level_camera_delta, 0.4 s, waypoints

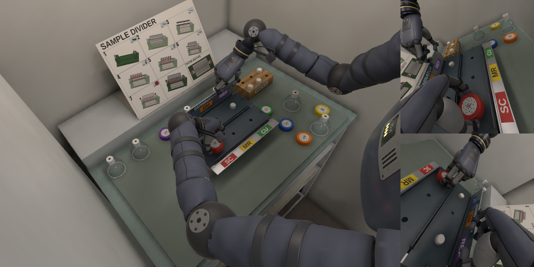R 56 683 718, -7 99 10, -80 0 -61, 23, tips 17 20 106, 17 73 107, 6 43 74, -10 40 66, -21 39 59. L 2 729 510, 11 99 -6, -48 0 -88, 50, tips 15 -14 125, 24 -78 125, 6 -78 125, -10 -42 56, -22 -42 51. Base. Camera 836, -5 80 60, 100 6 0

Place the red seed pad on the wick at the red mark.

R534488534497530498501t500500501m500500500r500500500l500500500 L500512500500500500485t501488499i499507499m500506499r500500500l501500500 B500500500
